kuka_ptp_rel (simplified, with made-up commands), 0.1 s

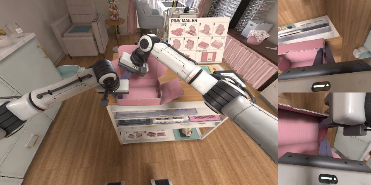R joints 68 6 -56 63 73 -78 48, 584 70 778, 10 52 -85, 2 85 52, 0. L joints 63 25 -70 100 48 -91 63, 530 81 726, 37 -3 -93, 6 100 0, 13. Torso joints 214. Base. Head -3 48. Camera 147 -5 1182, 67 -3 -74, -5 -100 0

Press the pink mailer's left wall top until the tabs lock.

L: PTP_REL {A1 0.01, A2 -0.09, A3 -0.01, A4 -0.04, A5 -0.02, A6 -0.03, A7 0.04}
L: GRIP(29.7)
